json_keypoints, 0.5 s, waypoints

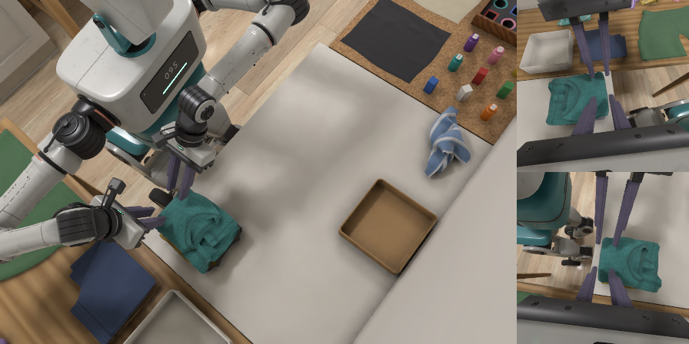R 268 -303 123, 3 37 -93, 99 -12 -2, 28. L 278 -219 125, -8 -57 -82, -99 11 1, 30. Base. Camera 692 -330 1065, -26 25 -93, 85 52 -10
{"right": {"points": [264.6, -347.3, 234.4, 244.7, -299.7, 123.5, 292.1, -305.7, 122.7]}, "left": {"points": [287.4, -151.4, 223.2, 253.4, -216.5, 125.0, 303.0, -222.2, 124.4]}, "base": [0.0, 0.0, 0.000]}

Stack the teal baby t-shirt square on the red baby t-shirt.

{"right": {"points": [300.5, -350.8, 246.4, 280.2, -303.2, 134.8, 334.6, -309.3, 135.7]}, "left": {"points": [321.6, -154.3, 235.6, 290.3, -220.0, 136.6, 342.8, -225.7, 137.8]}, "base": [-0.1, 0.0, 0.000]}
